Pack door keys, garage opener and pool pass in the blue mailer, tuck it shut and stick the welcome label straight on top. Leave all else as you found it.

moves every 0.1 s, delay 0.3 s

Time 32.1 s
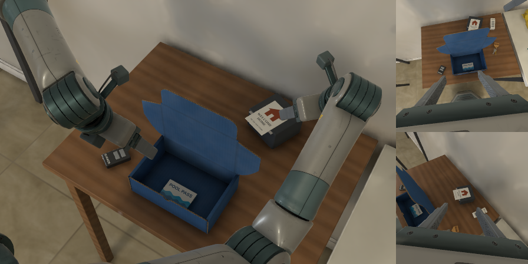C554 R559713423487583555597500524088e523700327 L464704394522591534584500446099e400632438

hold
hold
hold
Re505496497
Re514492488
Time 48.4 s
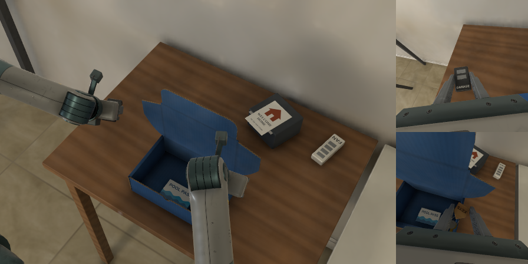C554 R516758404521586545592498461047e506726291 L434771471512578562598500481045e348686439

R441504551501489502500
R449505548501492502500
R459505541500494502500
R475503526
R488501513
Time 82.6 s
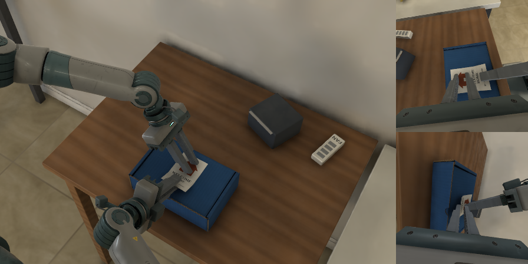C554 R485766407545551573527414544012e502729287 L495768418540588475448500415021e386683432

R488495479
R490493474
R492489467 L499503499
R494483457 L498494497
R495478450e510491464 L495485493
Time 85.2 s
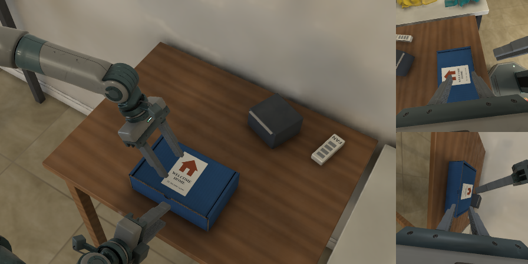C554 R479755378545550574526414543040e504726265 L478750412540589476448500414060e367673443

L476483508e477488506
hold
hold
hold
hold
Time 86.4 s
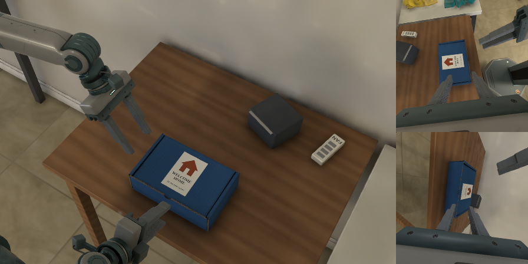C554 R479755378545550574526414543040e504726265 L462739418540588475448500415060e353665447

hold
hold
hold
hold
hold
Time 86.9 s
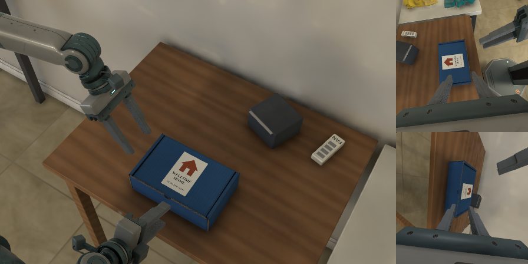C554 R479755378545550574526414543040e504726264 L462739418540588475448500415060e353665447

hold
hold
hold
hold
hold
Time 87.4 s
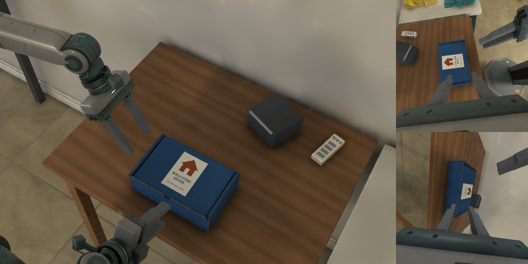C554 R479755378545550574526414543040e504726264 L462739418540588475448500415060e353665447

done
